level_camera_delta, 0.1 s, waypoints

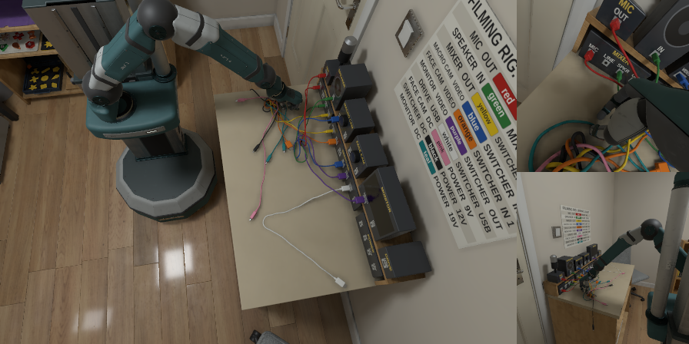R 153 981 677, -5 99 9, 100 5 -5, 5, tips 15 33 124, 16 61 124, 7 43 74. Base. Camera 996, 3 92 38, 100 -4 0

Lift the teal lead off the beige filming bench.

R500500500500500500496t500505500i500502500m500500500 B500500500
